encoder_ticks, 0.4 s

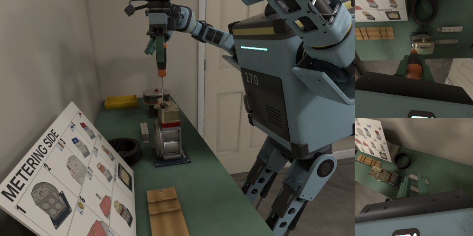R joints 144 73 -102 121 -81 66 18, 466 -282 1213, 54 35 -76, 54 -84 0, 20. L joints 146 12 -109 83 -51 87 49, 458 24 1212, 1 0 -100, -25 -97 0, 29. Torso joints 475. Base. Camera 556 735 1276, -19 -92 -35, -98 21 -3
3687,2877,888,3426,1132,2798,2257,20,3713,2180,813,2993,1463,3034,2611,29,475,0,0,2048

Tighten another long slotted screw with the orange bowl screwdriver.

3682,2876,885,3425,1129,2795,2256,20,3634,2197,911,2990,1381,3095,2066,11,476,0,0,2048
